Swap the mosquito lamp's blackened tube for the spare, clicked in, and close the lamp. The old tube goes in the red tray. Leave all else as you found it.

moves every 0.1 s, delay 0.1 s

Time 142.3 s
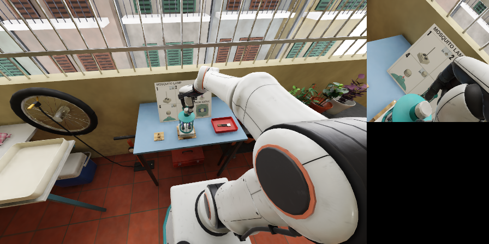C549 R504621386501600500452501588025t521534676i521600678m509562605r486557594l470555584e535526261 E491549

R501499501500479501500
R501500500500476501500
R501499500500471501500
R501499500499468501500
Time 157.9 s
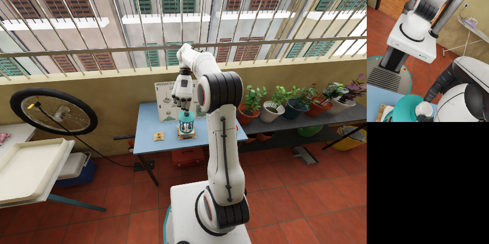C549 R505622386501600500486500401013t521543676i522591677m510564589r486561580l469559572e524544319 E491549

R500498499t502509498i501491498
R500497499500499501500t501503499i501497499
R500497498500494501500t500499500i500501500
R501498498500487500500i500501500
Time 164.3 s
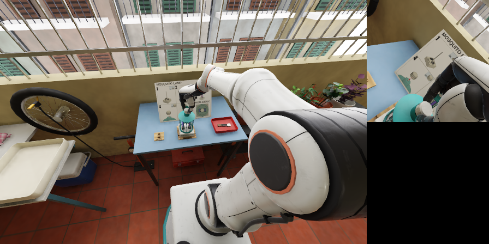C549 R504622386499600499447501585012t521543676i523590678m509563589r486560580l469559573e534526265 E491549

R501501499501520499500
R500501499501519499500
R500502499501519499500
R500501499500520499500
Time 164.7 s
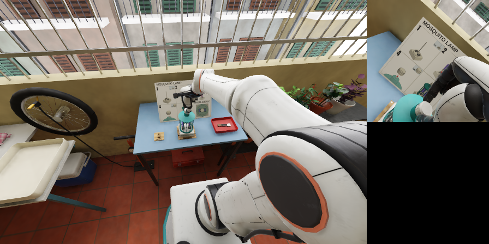C549 R504622386499600500478500598012t521543676i523590677m509563589r486560580l469559573e536526259 E491549

R501501499500520499500
R501501500500519499500
R501501499500520499500
R501501499500520499500
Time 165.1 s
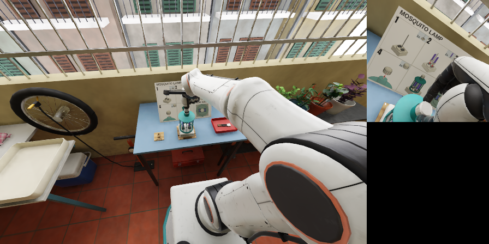C549 R504622386499600500504500600012t521543676i523590677m509563589r486560580l469559573e536526259 E491549

R501501499500523499500
R501501499500529499500
R501501500500535499500
R501501500499540499500
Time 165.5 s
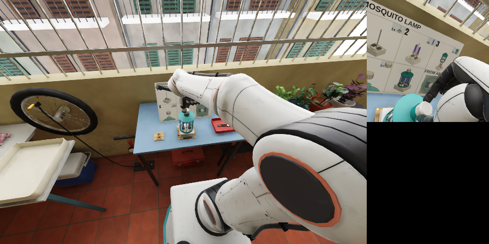C549 R504622386499600501542500591012t521543676i523590677m509563589r486560580l469559573e536526263 E491549

R501501500499545499500
R501501500499549499500t504523493i503478493m500501500r499501499
R501501500498551499500
R501501499498552500500
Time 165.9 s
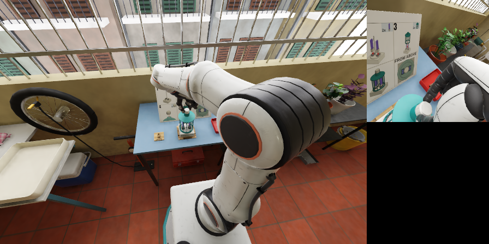C549 R505622386499600502591500542012t522543676i523590678m509564589r486561579l469559573e528527278 E491549

R501501499498553500500
R501501499498555500500
R501501499498555500500
R501501499498555501500
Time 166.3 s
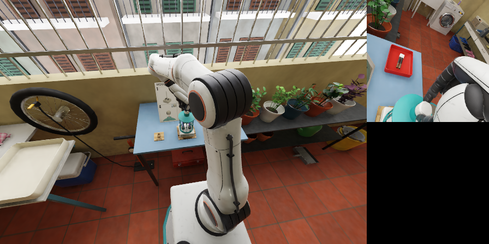C549 R505622386500600502593501463012t522543676i522590678m509564589r485561579l469559572e518534299 E491549

R501501499498555501500
R502501498499552501500
R501501499499532502500
R501500498
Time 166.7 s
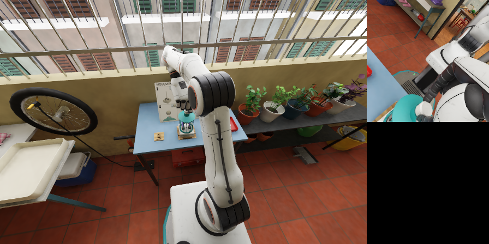C549 R505622386502600501541500409012t520543676i523589678m509564589r485561579l469559572e517543316 E491549

hold
hold
Rt505518495i502483495
R500499499500501500500t501506499i500494499
Rt500499500i500501500l500500501
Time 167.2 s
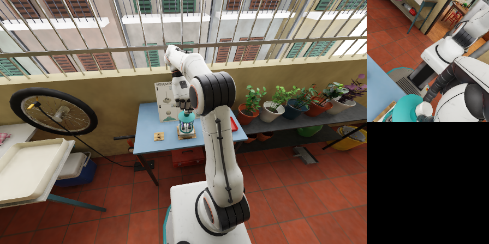C549 R505622386500600500538500408012t520543676i523590678m509564589r485561579l469559572e518544317 E491549

R500499498500499500500t500499500i500501500l500500501
R500497498500493501500t500499500i500502500l501500500
R500495499500486501500t500499500i500502500l501500500
R500493499500479500500t500495500i500506500m500499502r500499502l501499501
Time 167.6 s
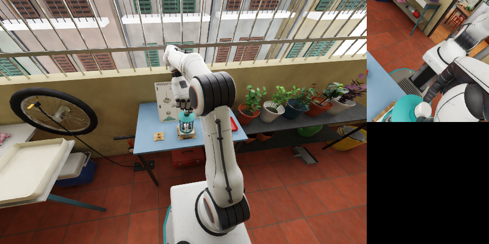C549 R505621386499600500547500412017t519540677i523592678m509564589r485561579l469559573e518543316 E491549

R501490499500473499500t501488500i499511500m500499508l500499502
R501484499500469499500t501484500i499516500m500499508r500497508l501496505
R501477499500468500500t501483500i499518500m499500509r500498506l501498508
R502471496500467500500t501484500i500517500m499500508l501500505
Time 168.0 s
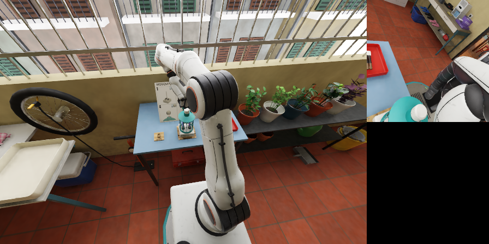C549 R505616386499600500577500436037t520526677i522607678m509563597r486558585l469556577e517540310 E491549

R504468492501467499500t501489500m500499507r501498505l501500504
R508475482501468499500i500505500
R512484473500468499500r500499504l500500502
R516492466500470500500m500500501r500500502l500500502
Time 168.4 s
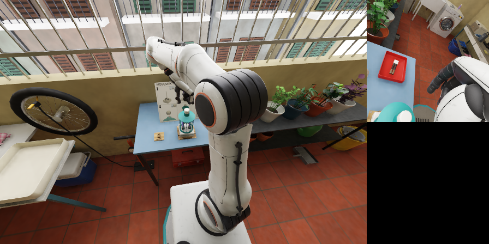C549 R507605381499600499598501482057t521513677i522620678m509562605r486556591l470556582e520532294 E491549

R517496462501472500500r500501502
R518497460501474500500r500501502
R517498462500475499500l501500501
R517498463500475499500
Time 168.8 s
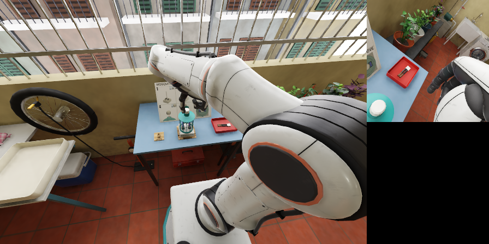C549 R514603365499600500597501524057t521513677i522620678m509562605r486557593l469556584e534526267 E491549

R517498464500475500500
R516498466500476500500
R513499472500481499500
R509499481499487499500
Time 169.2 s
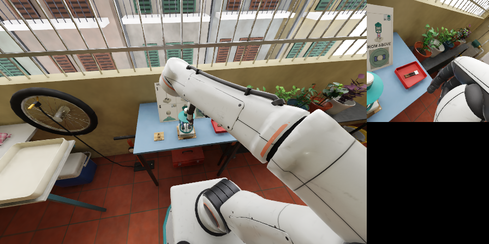C549 R521603350500600501581500559057t521513677i522620678m509562605r486557594l470556585e549531241 E491549

R504500491499494500500
hold
hold
hold
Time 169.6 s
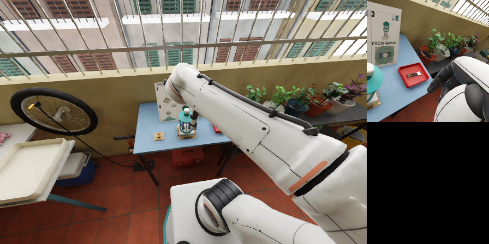C549 R523603347500600500576500565057t521513677i522620678m509562605r486557594l470556585e554535233 E491549

hold
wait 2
R501500501
hold
hold
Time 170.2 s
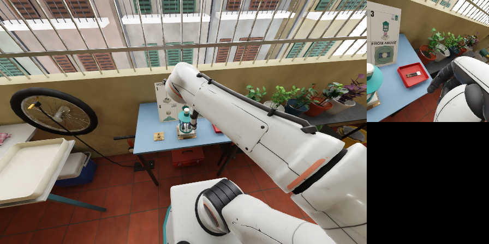C549 R523603347500600500576500565057t521513677i522620678m509562605r486557594l470556585e554535233 E491549

hold
hold
hold
hold
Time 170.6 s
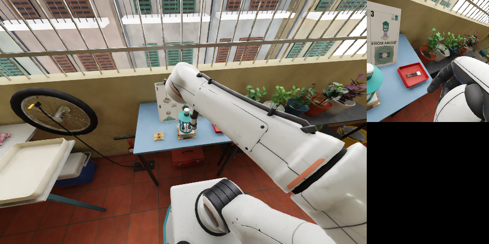C549 R523603347500600500576500565057t521513677i522620678m509562605r486557594l470556585e554535233 E491549

hold
hold
hold
hold
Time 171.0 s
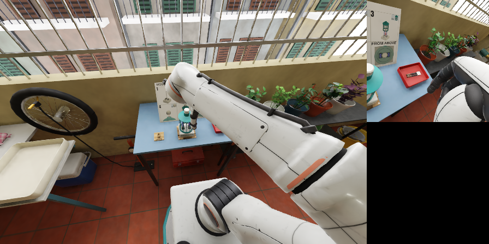C549 R523603347500600500576500565057t521513677i522620678m509562605r486557594l470556585e554535233 E491549

done
